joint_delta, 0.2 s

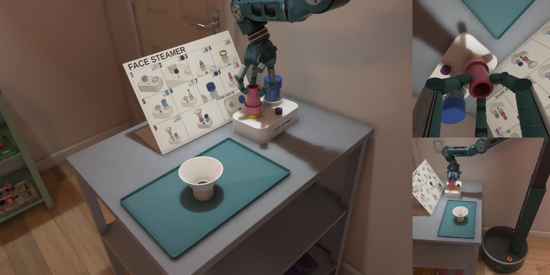R joints -12 47 35 -9 -109 -18, 580 98 153, 18 10 -98, 86 48 21, 38, tips 0 -28 152, 22 13 152, -24 14 152. Torso joints 834. Base. Camera -226 585 601, 78 -30 -55, -41 -91 -9

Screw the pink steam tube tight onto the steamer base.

R511500503633488783485t500522490i475485485m525484486 B500500500
